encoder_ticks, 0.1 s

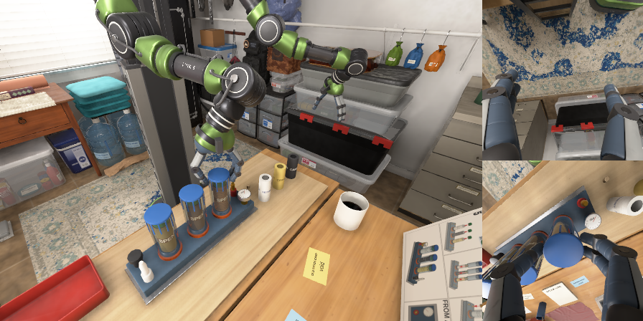R joints -22 38 47 -33 -108 -57, 619 -62 1017, 0 0 -100, 25 97 0, 52, tips 0 -35 146, 12 34 147, -12 35 147. L joints 41 33 46 -27 -110 -43, 442 593 970, 0 0 -100, -100 0 0, 126, tips 0 75 145, 12 -74 147, -12 -74 147. Torso joints 838. Base. Camera 1014 -248 1383, -68 44 -59, 55 84 -1
1795,2478,2581,1672,822,1398,52,0,-35,146,12,34,147,-12,35,147,2513,2427,2577,1746,796,1556,126,0,75,145,12,-74,147,-12,-74,147,838,0,0,2048

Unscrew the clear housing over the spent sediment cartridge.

1792,2462,2608,1653,844,1344,36,0,-25,144,12,27,146,-12,27,146,2513,2427,2578,1746,796,1556,126,0,75,145,12,-74,147,-12,-74,147,838,0,0,2048
